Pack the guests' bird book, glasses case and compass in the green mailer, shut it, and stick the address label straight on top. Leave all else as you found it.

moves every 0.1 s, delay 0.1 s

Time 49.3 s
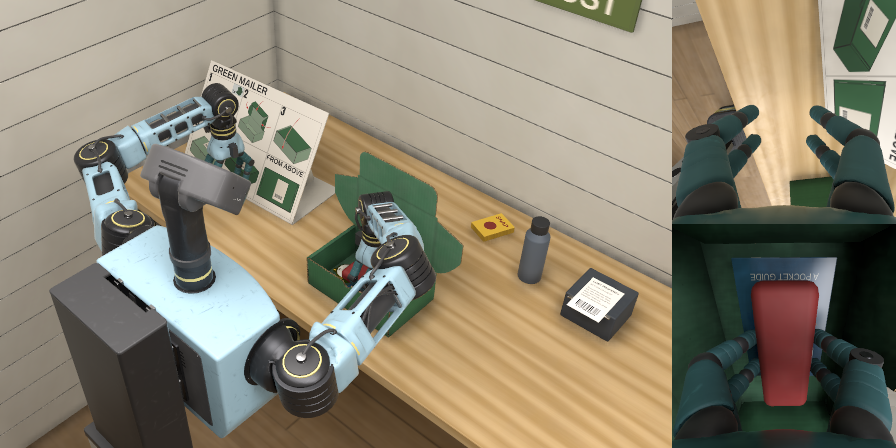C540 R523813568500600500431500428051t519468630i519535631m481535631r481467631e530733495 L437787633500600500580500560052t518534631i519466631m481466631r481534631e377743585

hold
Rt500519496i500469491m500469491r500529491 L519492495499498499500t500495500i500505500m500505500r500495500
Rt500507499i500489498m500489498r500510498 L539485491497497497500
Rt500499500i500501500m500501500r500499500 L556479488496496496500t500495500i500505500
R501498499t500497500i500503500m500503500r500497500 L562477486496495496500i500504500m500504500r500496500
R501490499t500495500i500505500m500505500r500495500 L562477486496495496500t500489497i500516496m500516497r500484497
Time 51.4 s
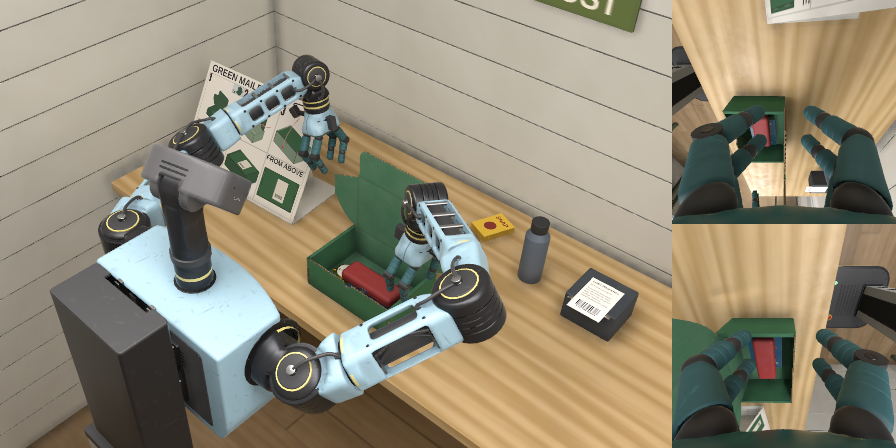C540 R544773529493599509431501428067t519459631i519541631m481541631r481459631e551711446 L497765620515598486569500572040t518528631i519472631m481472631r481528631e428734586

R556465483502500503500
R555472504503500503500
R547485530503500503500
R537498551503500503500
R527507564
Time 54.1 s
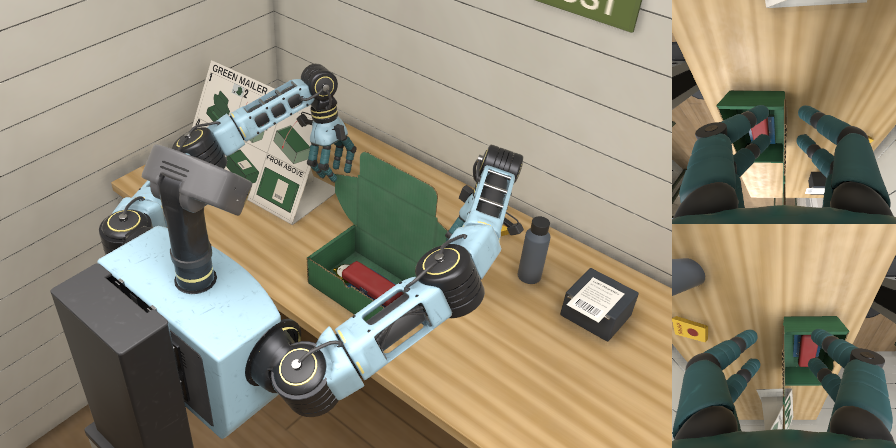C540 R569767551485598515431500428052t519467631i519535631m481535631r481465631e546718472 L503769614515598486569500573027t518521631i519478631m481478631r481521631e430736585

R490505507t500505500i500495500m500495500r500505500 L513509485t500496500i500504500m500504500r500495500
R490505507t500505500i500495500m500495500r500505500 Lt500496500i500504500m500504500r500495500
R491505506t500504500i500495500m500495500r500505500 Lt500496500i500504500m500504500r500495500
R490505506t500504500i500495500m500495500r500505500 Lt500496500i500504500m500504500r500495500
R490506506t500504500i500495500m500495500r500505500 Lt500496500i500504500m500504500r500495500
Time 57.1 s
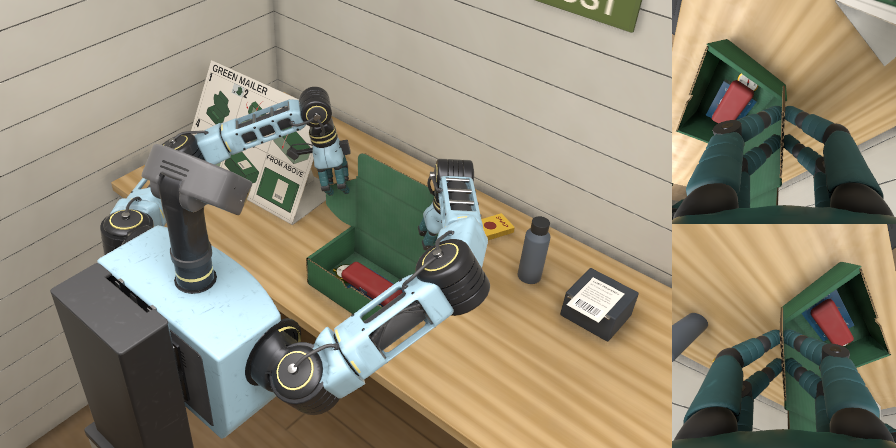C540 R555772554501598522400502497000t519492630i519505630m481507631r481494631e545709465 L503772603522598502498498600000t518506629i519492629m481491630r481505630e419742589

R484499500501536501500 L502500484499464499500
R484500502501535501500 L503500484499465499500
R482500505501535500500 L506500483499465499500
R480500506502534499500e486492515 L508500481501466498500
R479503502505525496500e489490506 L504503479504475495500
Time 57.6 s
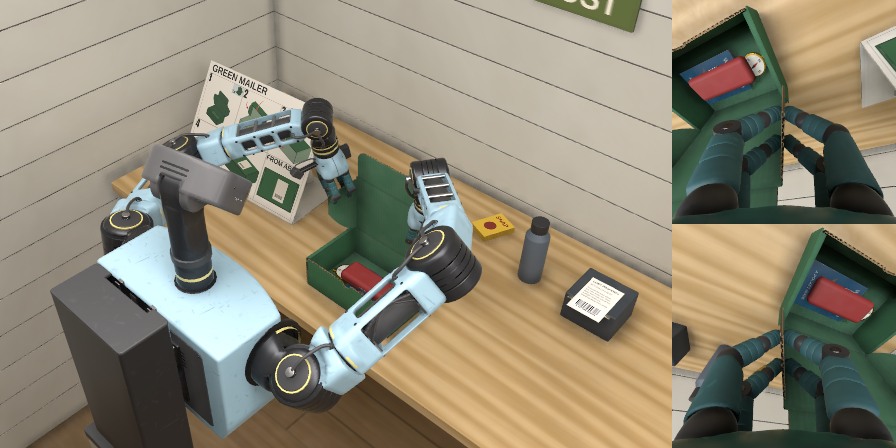C540 R550772554510597521409501540000t519492630i519505630m481506630r481493631e542704467 L504772598520597511455499589000t518506629i519492629m481492630r481505630e420742589

R478506496509514493500m500479488r500524486e492487496 L498506478508486492500
R479509490512504490500m500481489 L492509479510495489500
R480512487513500489500e496485484 L488512479512500488500t500488495i500518491m500516491r500476487
R481515486513498489500e499491486 L487514481512501488500
R482516486512498489500m500484491r500527485e502496489 L488516482513502489500
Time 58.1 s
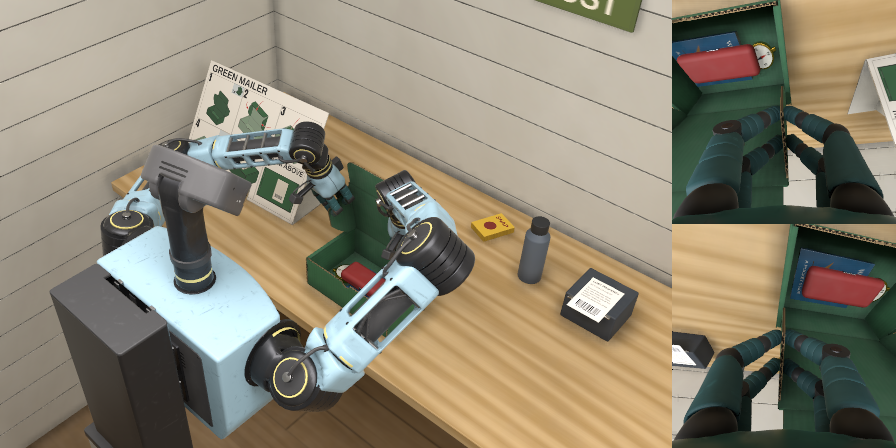C540 R543775551527591532418504557000t519492630i519506630m481503630r481490632e538697463 L502775590531591529439496579000t519505630i519491630m481495629r481508631e412746590

R484515488510498490500e503500493 L490515484511502490500
R481517492508496493500e512513498 L492514487509502492500
R475519496506493495500e540557497 L494512489507502494500t500489494i500520489m500514492r500475486
R486514494507497494500e555593490 L494512490507502494500
R494515492509499492500i500478486m500484489e550601487 L494515489509502493500
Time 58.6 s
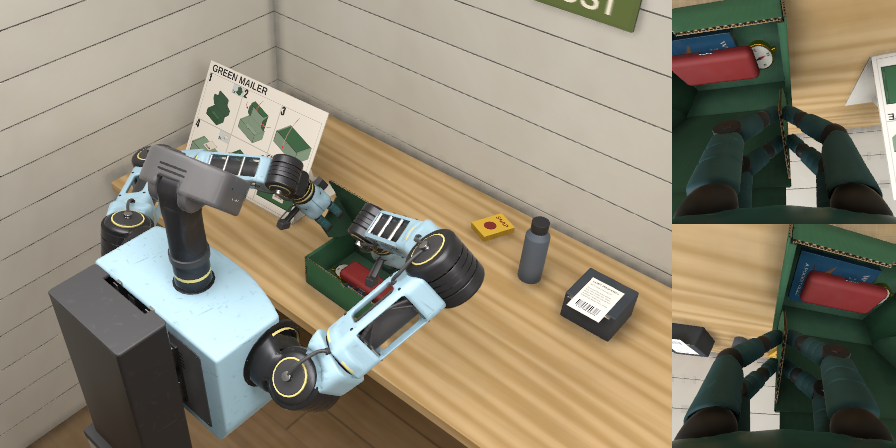C540 R535781548536582544417507555000t519493630i519506631m481500628r481486632e547708459 L497780587542581541438493578000t519504630i519490631m481497628r481510631e404749590

R501515491510502491500e534593487 L495515487510503492500i500522488m500511494
R501513493508501493500e517563492 L496513489
Re507537497
R502505499 L501504496501502500500
Rt500513494i500478487m500482489r500528486 L502503497
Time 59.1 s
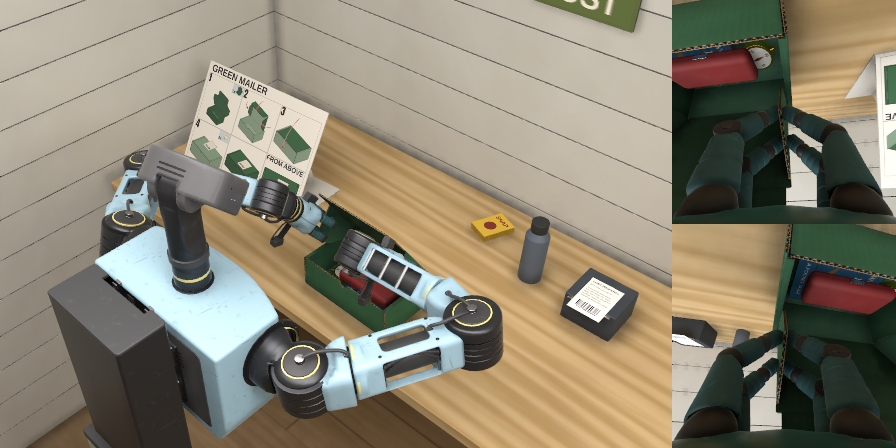C540 R535784545544573552419508558000t519493629i519506631m481501628r481488631e555731456 L495784584549573547438492578000t519504630i519490631m481496628r481509631e400752590

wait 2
Rt500511494i500479488m500484490r500525488
Rt500505498i500490496m500493496r500512496
Rt500499500i500501500m500501500r500499500e500505501
Rt500497500i500503500m500503500r500497500
Rt500496500i500504500m500504500r500496500
Rt500487500i500515499m500517501r500489499 Lt500491495i500522487
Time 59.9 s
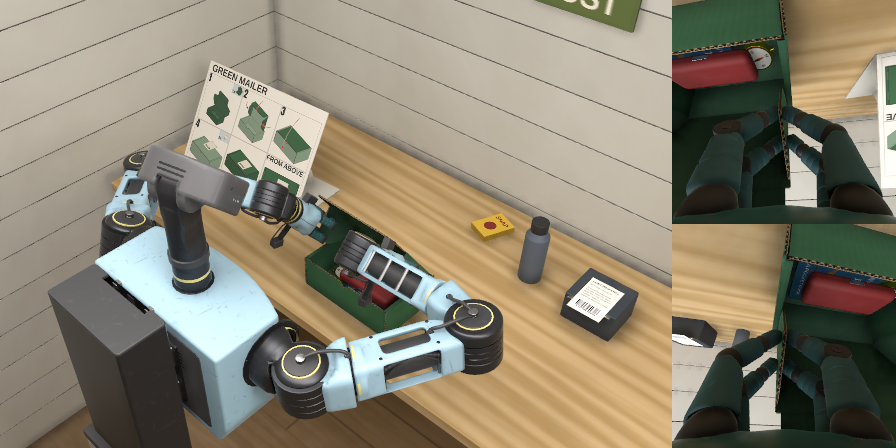C540 R536784545544574552418508557002t519490630i519508631m481503629r481484632e556733455 L496784584550573547438492578000t519504630i519491631m481495629r481508630e400752589

Rt500478500i500519500m500522502r500483498
Rt500478500m500520502r500483498
Rt500491500m500513501r500494499
Rt500501500r500501500
hold
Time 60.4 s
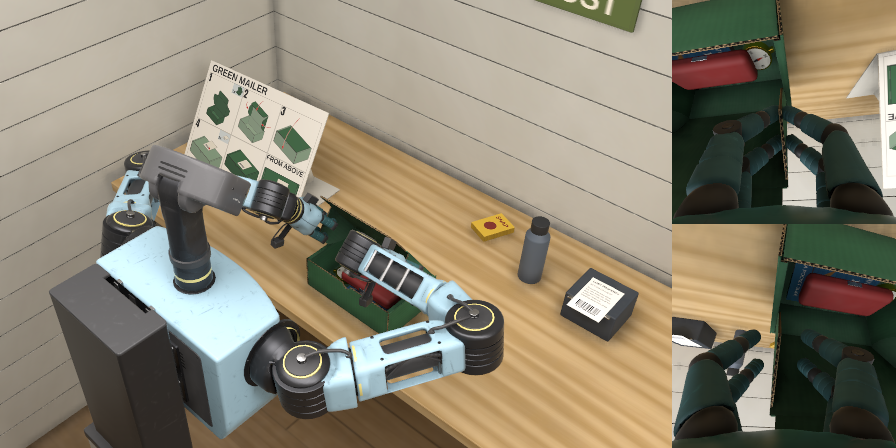C540 R536784546543574551418509557043t519468630i519527631m481526631r481468631e556733456 L496784584550573547438492578000t519504630i519491631m481494629r481508630e400752589

hold
R500499499r500502500
hold
hold
R496497495498499499500e500504501
R491494490496498497500e500503502 Li500523486
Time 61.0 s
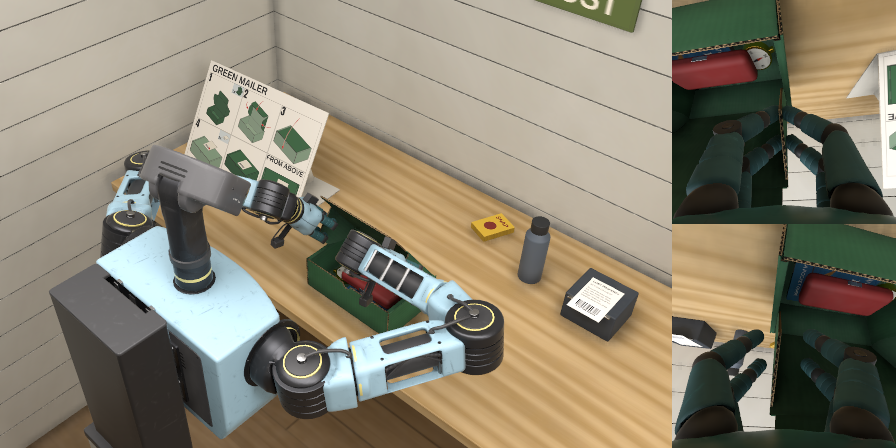C540 R536784546544574551418509557040t519472631i519528631m481527631r481472631e556733456 L496784584550573547438492578000t519504630i519491631m481494629r481508630e400752590

R486490484493496496500
R482487481491495495500
R479483479487491496500
R476478478483486497500
R471473484481480494500
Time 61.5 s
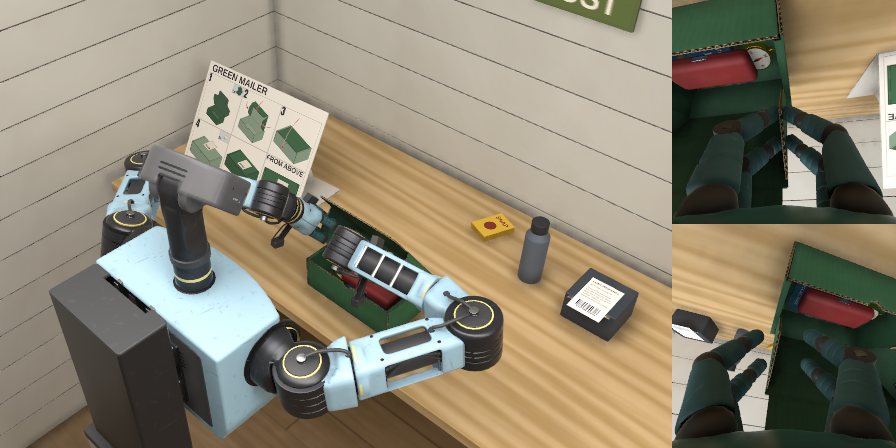C540 R528779539543578545414521547040t519472631i519528631m481527631r481472631e555731457 L496784584550573547438492578000t519504630i519491630m481494629r481508630e400752589

R465471493481474488500
R460471504482469483500e482467531 Lm500512494
R458471511484466479500e476463535
R460468514486466477500e473462533
R462464514487466476500
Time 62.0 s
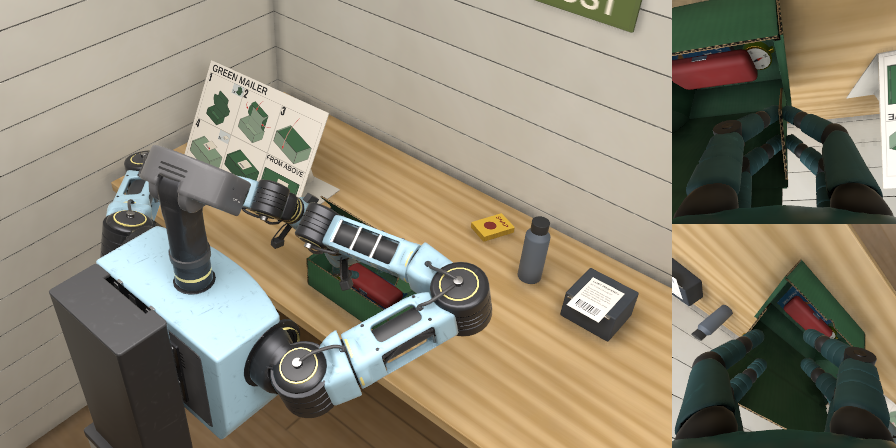C540 R513767540543580542412547502040t519472631i519528631m481527631r481472631e548718467 L496784584550573547438492578000t519504629i519491631m481494629r481508630e400752590

R467460516487467476500
R471458517486467476500
R484460524486470479500
R499466531486474483500 Li500524485
R511482533489481488500
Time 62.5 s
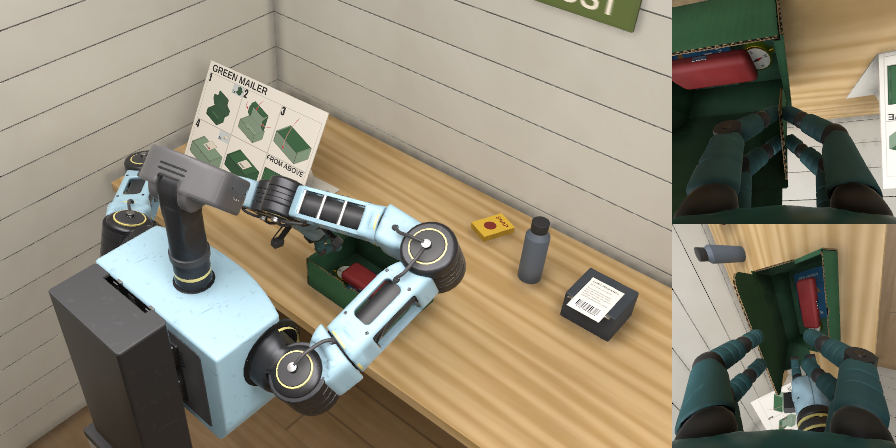C540 R504752549547575547439566457040t519472631i519528631m481527631r481472631e538707476 L496784584550573547438492578000t519504629i519491631m481494629r481508630e400752589

R517502529494488493500
R518519523
R518528518
R514525512
R509516506
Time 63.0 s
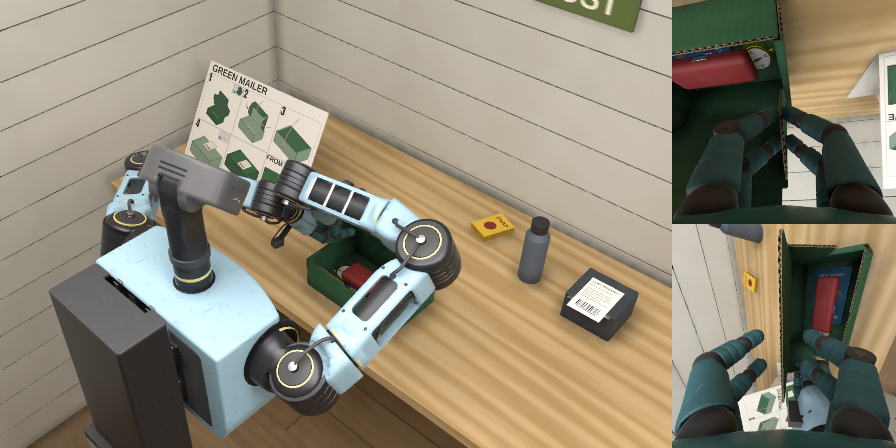C540 R511756559547575547448567447040t519472631i519528631m481527631r481472631e538711478 L496784584550573547438492578000t519504629i519491630m481494629r481508630e400752589

R504507502
R502502500500500500500
hold
Lt500492496i501524484
hold
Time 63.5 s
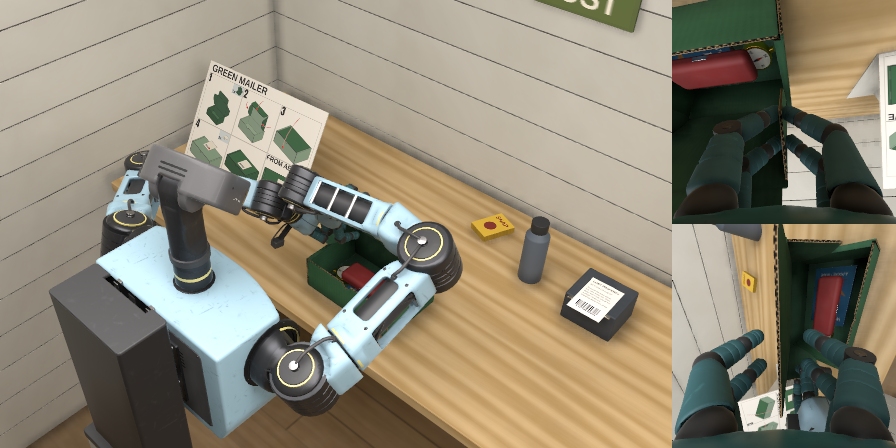C540 R512758560547575547448567447040t519472631i519528631m481527631r481472631e539712479 L496784584550573547438492578000t519504629i519491630m481494629r481508630e400752589

hold
R500499498
R501499498
hold
hold
Lm501511495r501475486
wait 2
R500500499502500499500t500504500i500495500m500496500r500504500 Lt500495498i500517491m500508497r500483492
R500500499503500498500 Lt500499499i500504498m500502499r500496498
R500500498504500497500m500496500r500505500 Lt500502500i500498500m500498500r500502500
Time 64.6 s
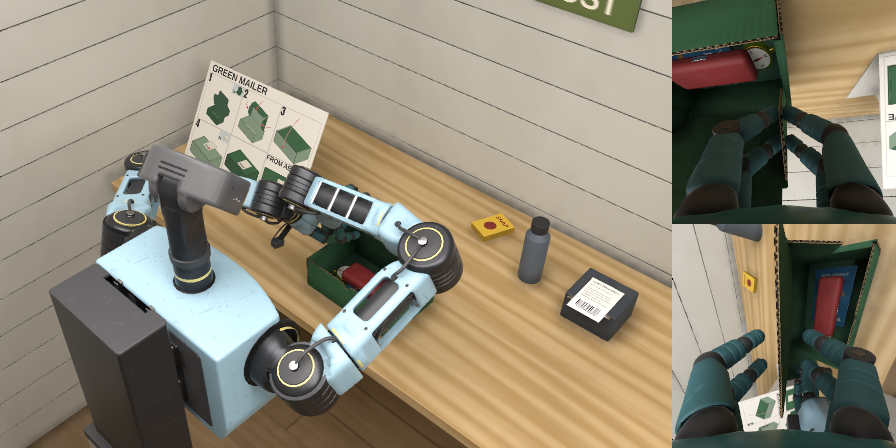C540 R512758560548573548448568448034t519475631i519525631m481525631r481474631e539712478 L496784584550573547438492578000t519505630i519490630m481494629r481508630e400752589

R500500498504500496500t500504500i500495500m500496500r500504500 L500501498500501503500t500504500i500497500m500496500r500504500
R500500498504500496500i500495500m500496500r500504500 L495497493501504505500t500508500i500494500m500493500r500506500
R500500498504500496500t500504500m500496500r500504500 L489491487503506508500t500515501i500486500m500486501r500513500
R499500498504500496500t500498500i500495500m500496500r500499500 L482486482504509510500i500491500m500488501r500512500
R499500498504500496500i500495500m500496500 L479482479505512513500m500491501r500508500e499484502
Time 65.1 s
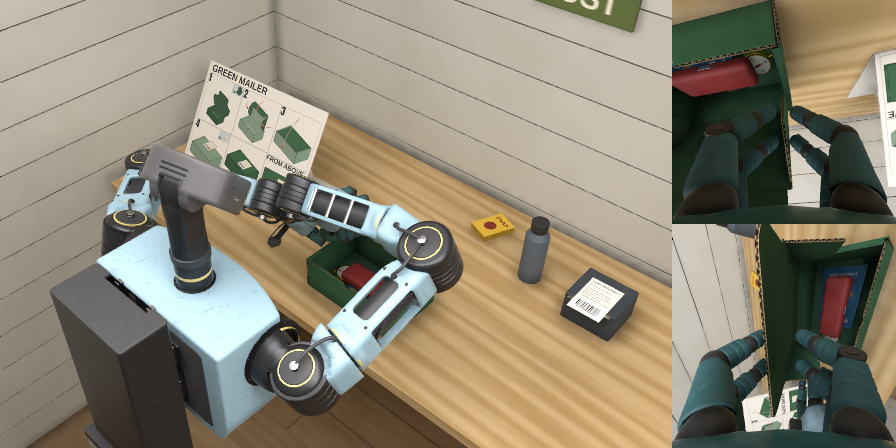C540 R512758560551568552452573451024t519478631i519519631m481520631r481478631e539711478 L493782581547575546443487581023t519519631i519479631m481482630r481519631e400750590

R499500498504500496500m500496500 L478477481504518518500i500499500m500496501r500503500
R499500498504500496500i500495500m500496500 L478473489503524522500
R499500498504500496500i500495500m500496500 L480475512505531522500
R499500498504500496500m500496500 L482480538508536520500
R499500499504500496500t500499500i500495500m500496500 L485484557510539517500
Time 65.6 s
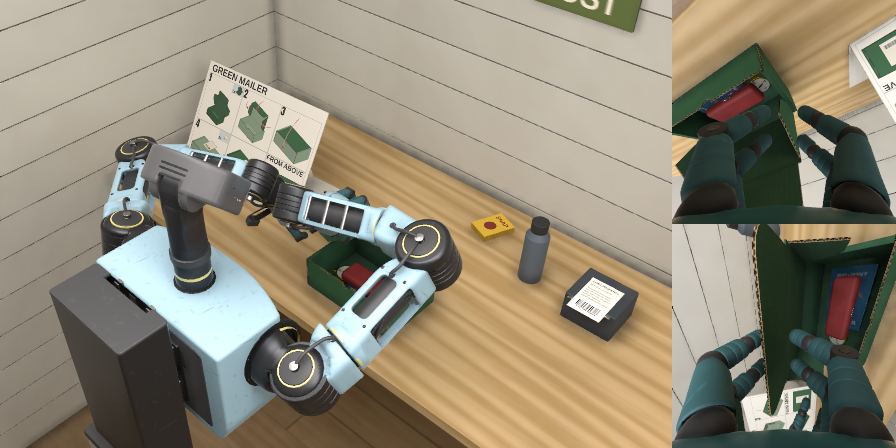C540 R512758559555562556457578456021t519475631i519512631m481514631r481476631e538711479 L485774580540584537479470593027t519522631i519478631m481478631r481522631e394743590

R499500499504500496500i500495500m500502500 L487487565511541515500
R499500498504500497500 L493489564512541514500
R500501498504500496500i500495500 L502493560512542514500
R500501497505500495500t500504499i500494497m500494498r500507498 L514497553512542514500
R499502497506500494500t500514496i500481489m500478490r500523492e495496503 L527502546512542514500
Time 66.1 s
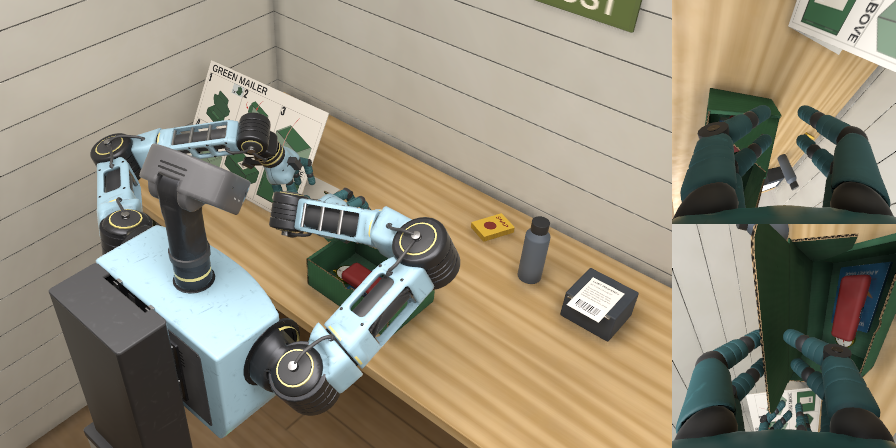C540 R512759559558556559461583460014t519475630i519506631m481515630r481476631e537710480 L484770605541588526539458582027t519522631i519478631m481478631r481522631e387741589

R499502497507500494500t500524491i500470478m500466480r500536483 L540507538512541514500
R499502497507500493500t500523490i500471477m500468478r500535480 L551510531513541513500
R499502497507500493500t500516492m500482487r500530482 L559513525513541513500
R499502497507500492500i500475480m500484489 L562515520513542513500
R499502497508500492500 L562516511513542514500
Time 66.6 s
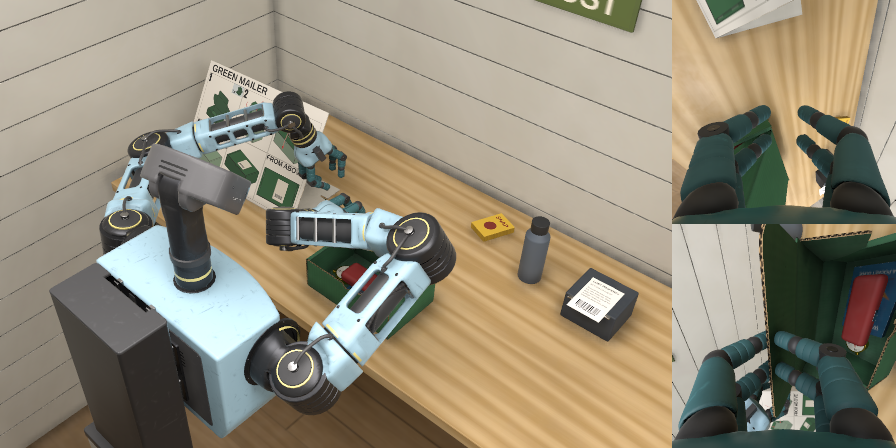C540 R511759559563544564469590468000t519485628i519498626m481497623r481485629e535709482 L503774619536592516583460540027t519522631i519478631m481478631r481522631e411741590

R498502497508500492500 L559516501513542514500
R498502497508500492500 L555516487513541513500
R498502497508500492500 L550515474513541513500
R498502497507500492500e490497508 L544515460513541513500
R498502497507500492500e488493507 L540515449513542513500
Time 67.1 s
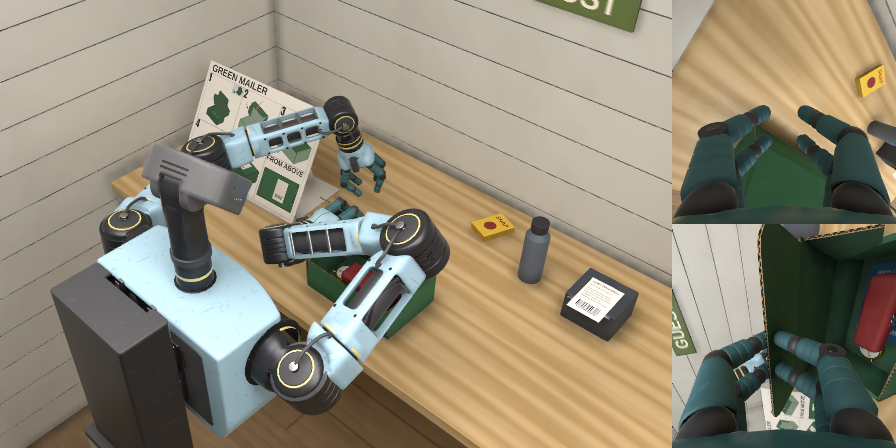C540 R511760559567531567478595478000t519484628i519498626m481497623r481485629e532710485 L524781614527595513595476481027t519522631i519478631m481478631r481522631e437739582

R498501497508500492500 L537516441513542514500
R498501497508500492500m500485490r500531481e484493508 L534517440512540513500
R499502497508500492500e482493509 L527522448510533511500
R499502498508500492500 L519529461507525508500
R499501498508500492500t500517492i500476481e480494510 L510535476
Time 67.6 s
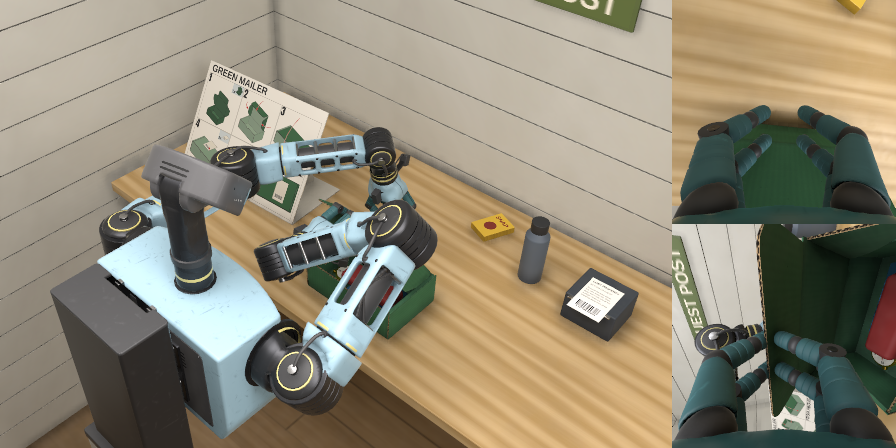C540 R511761558569517570488599488000t519484628i519498626m481497623r481485629e526707488 L537789594518597517575497434027t519522631i519478631m481478631r481522631e451740572

R498502498508500492500 L503538487502507502500
R497506497e480496511 L497532492
R496510496e482498510 L493522492
R495514495e483500510
R495516495500500499500m500486491r500531480e486503509
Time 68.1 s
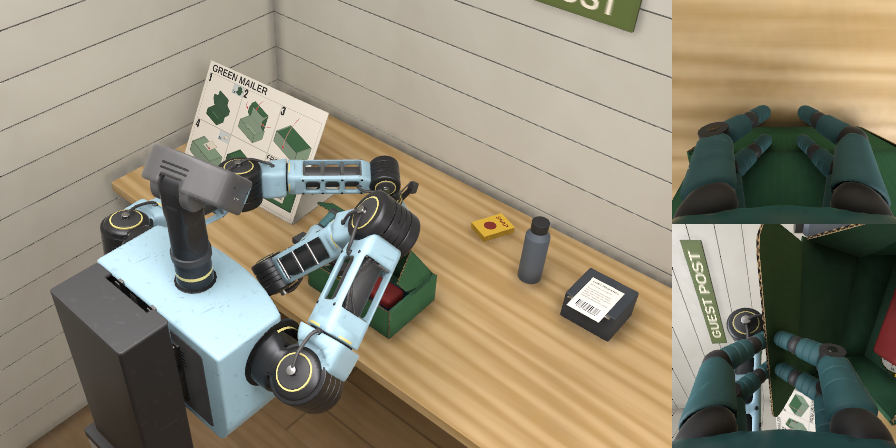C540 R510763557570508571494600495000t519484628i519497626m481497623r481485629e519706492 L537801590517597517571500430027t519522631i519478631m481478631r481523631e451745572

R495517495499500500500e490507509 L497502497
R496518496498500501500e494508508 Lr500499500
R497519497497500502500 Lm500499500
R497519497496500502500
R497520497495500502500 L498501498
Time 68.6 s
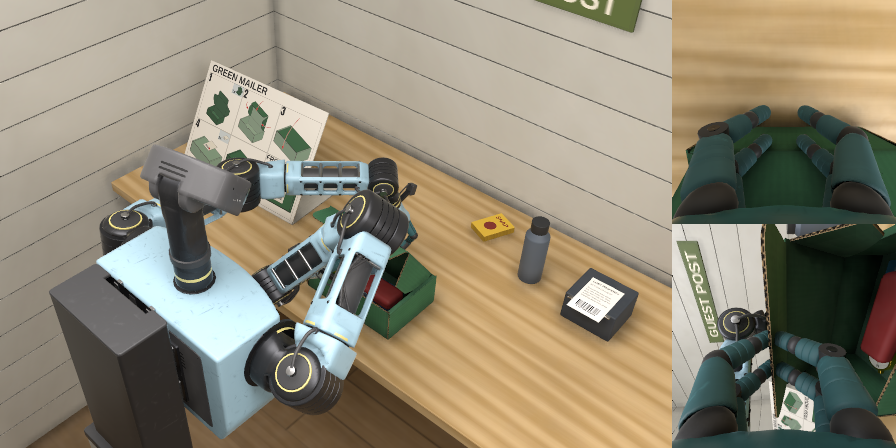C540 R508770555570509571493600494000t519485628i519497626m481498624r481485628e516708495 L536801589517597517571500430027t519522631i519478631m481478631r481523631e450745572

R497518497495500502500 Lr500499501
R498514497m500484489
Rt500515493i500475479m500483488
R500504499498501501500
R500502500t500514494i500474478m500481487r500530482
